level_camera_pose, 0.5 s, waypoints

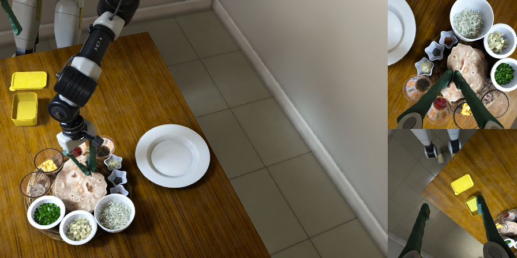R -513 955 1067, 0 100 0, 98 0 -19, 124. L -173 1124 655, 21 96 -21, -71 0 -70, 5. Camera 1202, 11 80 59, 99 -13 0
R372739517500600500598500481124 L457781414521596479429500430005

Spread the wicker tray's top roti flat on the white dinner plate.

L460788417513595472429489430007
